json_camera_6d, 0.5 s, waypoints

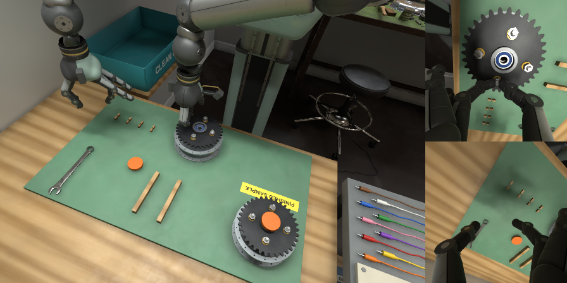R -340 -116 688, -10 64 76, 93 -21 29, 58, tips 0 -39 145, 23 103 129, 0 37 146, -23 101 131. L -77 -66 737, -10 64 76, -21 73 -65, 2, tips 0 12 143, 23 -92 138, 0 -7 143, -23 -88 141. Base. Camera 626, 10 -64 -76
{"right": {"position": [-0.340, -0.116, 0.688], "rotation": [-0.344, -0.740, 0.579, 0.934, -0.205, 0.293], "gripper": 0.058, "thumb": [0.000, -0.039, 0.145], "index": [0.023, 0.103, 0.129], "middle": [0.000, 0.037, 0.146], "ring": [-0.023, 0.101, 0.131]}, "left": {"position": [-0.077, -0.066, 0.737], "rotation": [0.973, 0.221, -0.063, -0.209, 0.733, -0.648], "gripper": 0.002, "thumb": [0.000, 0.012, 0.143], "index": [0.023, -0.092, 0.138], "middle": [0.000, -0.007, 0.143], "ring": [-0.023, -0.088, 0.141]}, "base": [0.000, 0.000, 0.000]}

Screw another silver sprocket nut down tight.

{"right": {"position": [-0.340, -0.116, 0.688], "rotation": [-0.344, -0.740, 0.578, 0.934, -0.205, 0.293], "gripper": 0.058, "thumb": [0.000, -0.038, 0.145], "index": [0.023, 0.103, 0.129], "middle": [0.000, 0.037, 0.146], "ring": [-0.023, 0.103, 0.129]}, "left": {"position": [-0.077, -0.063, 0.740], "rotation": [0.786, 0.517, -0.338, -0.610, 0.561, -0.560], "gripper": 0.000, "thumb": [0.000, -0.007, 0.133], "index": [0.023, -0.079, 0.145], "middle": [0.000, 0.020, 0.127], "ring": [-0.023, -0.089, 0.140]}, "base": [0.000, 0.000, 0.000]}
